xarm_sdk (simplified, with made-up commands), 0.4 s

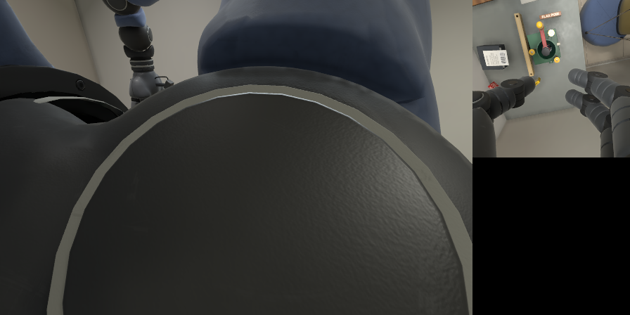R 601 135 516, 0 0 -100, -99 16 0, 41, tips 0 -32 176, 15 31 178, -15 31 178. Base. Camera 10 -239 798, 84 16 -51, 19 -98 -1
arm.set_servo_cartesian([601.3, 134.7, 516.2, 179.9, -0.3, -99.4])
arm.set_gripper_position(227)
arm.move_thumb(0.0, -32.4, 176.1)
arm.move_index(15.2, 30.9, 177.7)
arm.move_middle(-15.2, 30.7, 178.4)
base.move(0.0, 0.0, 0.0)

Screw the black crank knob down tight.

finish()
